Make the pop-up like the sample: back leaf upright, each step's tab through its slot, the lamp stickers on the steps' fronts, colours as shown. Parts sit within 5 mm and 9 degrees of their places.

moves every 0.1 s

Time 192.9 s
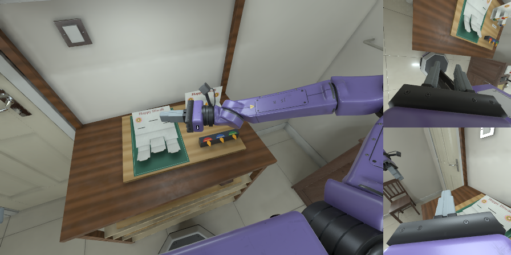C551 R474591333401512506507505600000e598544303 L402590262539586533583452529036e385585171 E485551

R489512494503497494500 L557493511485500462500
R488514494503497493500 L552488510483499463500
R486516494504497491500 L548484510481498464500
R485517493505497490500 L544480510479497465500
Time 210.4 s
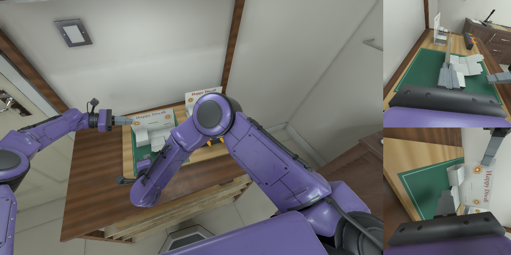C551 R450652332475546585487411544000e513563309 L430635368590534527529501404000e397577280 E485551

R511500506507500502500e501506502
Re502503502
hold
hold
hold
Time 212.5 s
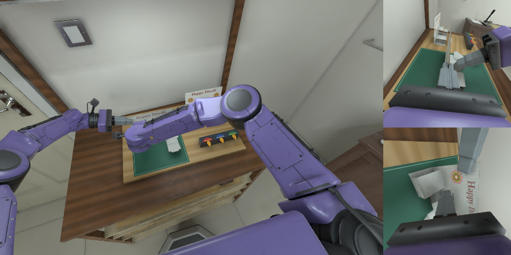C551 R443642363479568570481427565000e530567319 L430635368590534527529500404000e396577280 E485551

R495504516
hold
R499501502500500500500
hold
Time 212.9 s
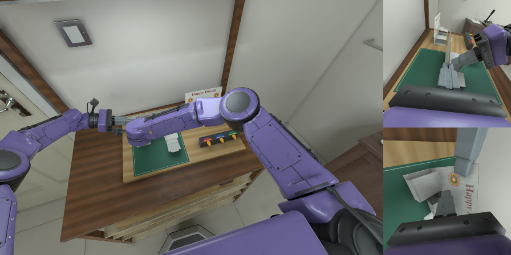C551 R442643366479569569480428567000e529569319 L430635368590534527529500404000e396577280 E485551

hold
hold
R500501503503500501500
R499502505505500501500
R499504506505500501500
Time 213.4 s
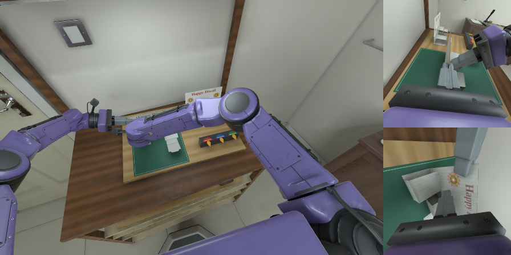C551 R442643366479568570480426565000e529569319 L430635368590534527529500404000e397577280 E485551

R498505505504500501500
R499506504
R499506503
R499504504
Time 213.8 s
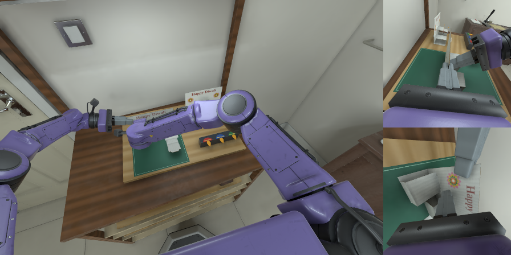C551 R442644368478565573481424562000e528571318 L430635368590534527529500404000e396577280 E485551

R499502504
R499500504
R499497503498500500500
R499496501494500499500
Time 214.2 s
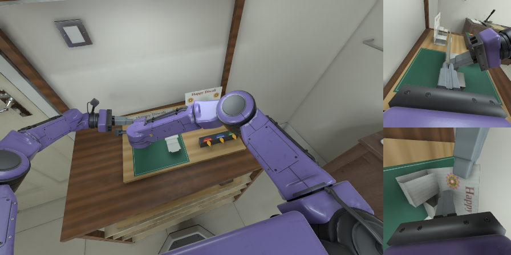C551 R442644369478565573481424562000e528571318 L430635368590534527529500404000e397577280 E485551

R500495500489500497500
R502494498484500495500
R504494494481500494500
R512495485484500495500
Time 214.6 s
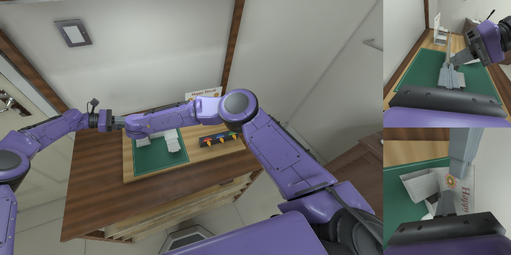C551 R442642368481576563478435573000e529570319 L430635368590534527529500404000e397577280 E485551

R521498476489500497500
R529501469
R532505469
R529514478
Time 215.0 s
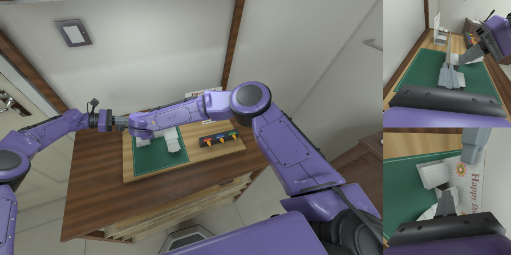C551 R449642360483582555476442578000e536565321 L430635368590534527529500404000e396577280 E485551

R523522491
R514521504
R506516512
R500508514
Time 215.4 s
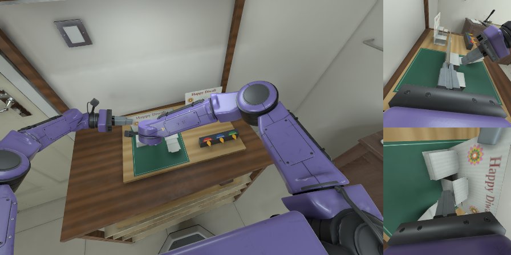C551 R455648359483582555476443578000e540567322 L430635367590534527529500404000e396577280 E485551

R497503513
R497500511
R497500509
hold
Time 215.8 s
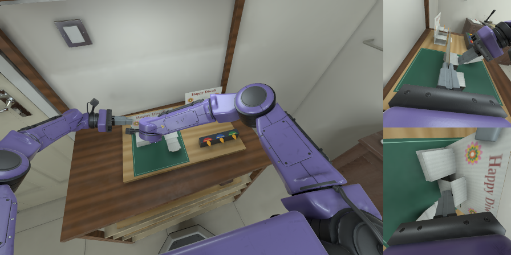C551 R455649362484582555476443579000e539569322 L429635368590534528529500404000e396577280 E485551

R499500503
R502501494
R505502484
R512504466
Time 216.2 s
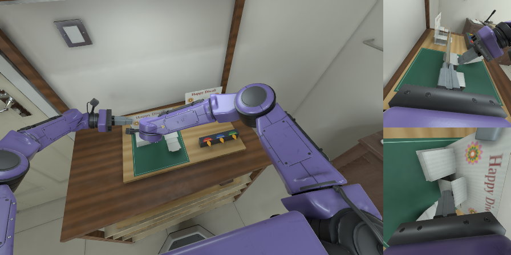C551 R455649361484582555476443579000e539568322 L430635368590534528530500404000e396577280 E485551

R518506450
R523508438
R525509434e509492501
R528509437
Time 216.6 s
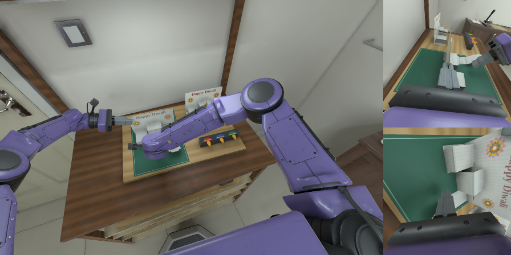C551 R461651344483582555476442578000e543565322 L430635368590534527529500404000e396577280 E485551

R531508444
R539506464
R544504484
R542502500
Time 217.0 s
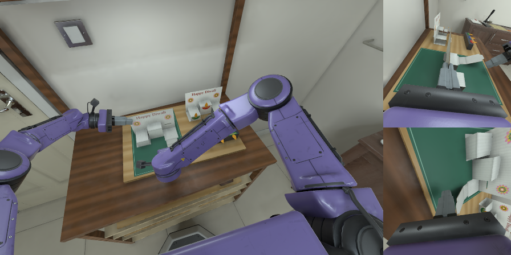C551 R473654330483582555476442578000e548563323 L430635368590534527529500404000e397577280 E485551

R534501507
R521501506
hold
hold
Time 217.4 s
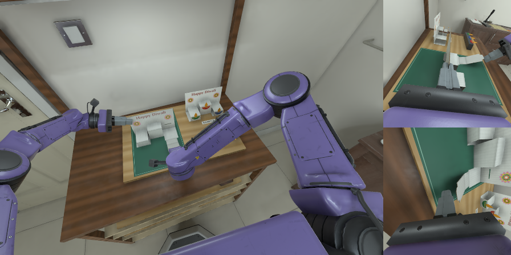C551 R481654331483582555476443578000e556561323 L430635367590534527529500404000e396577280 E485551

R501500501
hold
hold
R499497506
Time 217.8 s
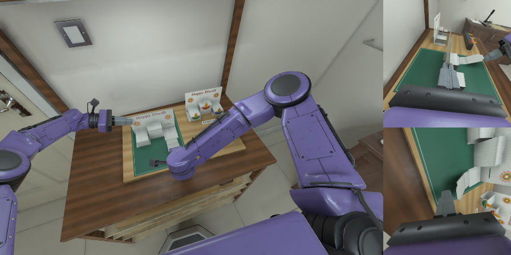C551 R482654332483582555476443578000e556561323 L430635368590534527529500404000e397577280 E485551

R498493513
R495482520
R493472525
R491466531
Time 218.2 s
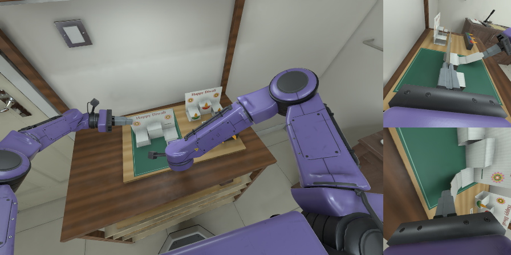C551 R480648338484582555476443578000e558559323 L430635368590534527529500404000e397577280 E485551

R489466537
R488471542
R486476545
R485483548
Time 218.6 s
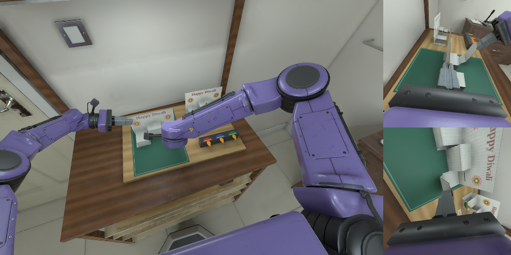C551 R476639351484582555476443579000e560555322 L430635368590534527529500404000e397577280 E485551

R485490550
R485499550
R486506548
R487512542
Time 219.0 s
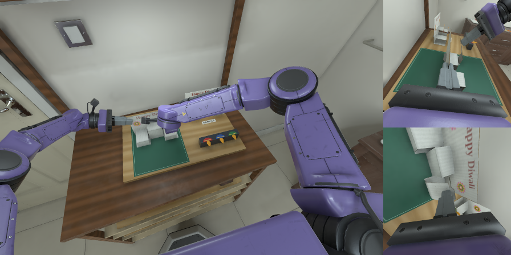C551 R471638367484582555476443579000e556558322 L430635368590534527529500404000e397577280 E485551

R490514534
R493516524
R495516516
R497518507
